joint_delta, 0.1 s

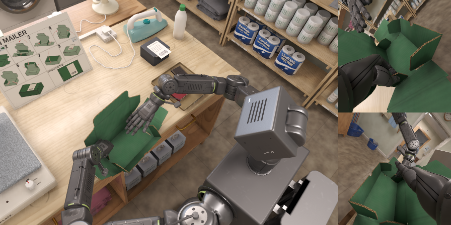R joints 54 35 -60 99 91 -60 -40, 481 -17 977, 1 21 -98, 4 98 21, 24, tips 48 87 63, 22 117 85, 3 129 86, -15 119 84, -33 100 75. L joints 68 51 -88 94 95 -42 -51, 528 162 901, 18 3 -98, -17 99 0, 0, tips 12 -36 104, 14 -45 105, 5 -38 52, -9 -36 47, -18 -35 42. Torso joints 776. Base. Camera 80 405 1945, 32 -46 -83, -74 -66 9

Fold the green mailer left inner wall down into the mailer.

R431508525469567528393501t499501500i500503497m500500500r500502498l500503498 L500497500495502498498500t506475487i505524487m500500501r500500500l501500501 B500500500
